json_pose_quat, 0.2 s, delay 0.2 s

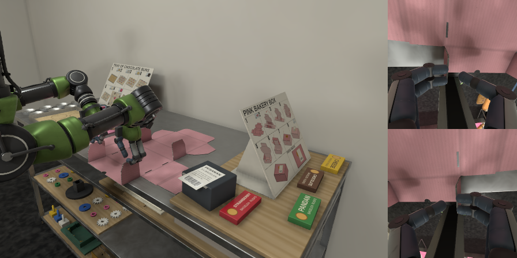R 391 -94 73, 0 14 -99, 3 -99 -14, 16, tips 0 -19 130, 12 14 129, -12 14 129. L 385 100 73, 1 -14 -99, 3 -99 14, 17, tips 0 19 129, 12 -15 130, -12 -15 130. Base. Camera -11 -745 463, 69 63 -35, 68 -73 2
{"right": {"position": [0.391, -0.094, 0.073], "rotation": [0.069, -0.998, -0.013, -0.001], "gripper": 0.016, "thumb": [0.000, -0.019, 0.130], "index": [0.012, 0.014, 0.129], "middle": [-0.012, 0.014, 0.129]}, "left": {"position": [0.385, 0.100, 0.073], "rotation": [0.069, 0.997, 0.014, 0.004], "gripper": 0.017, "thumb": [0.000, 0.019, 0.129], "index": [0.012, -0.015, 0.130], "middle": [-0.012, -0.015, 0.130]}, "base": [0.000, 0.000, 0.000]}

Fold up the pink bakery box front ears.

{"right": {"position": [0.390, -0.097, 0.073], "rotation": [0.070, -0.997, -0.013, 0.000], "gripper": 0.023, "index": [0.012, 0.020, 0.132], "middle": [-0.012, 0.021, 0.133]}, "left": {"position": [0.388, 0.103, 0.074], "rotation": [0.070, 0.997, 0.014, 0.004], "gripper": 0.022, "thumb": [0.000, 0.019, 0.130], "index": [0.012, -0.021, 0.132], "middle": [-0.012, -0.021, 0.132]}}
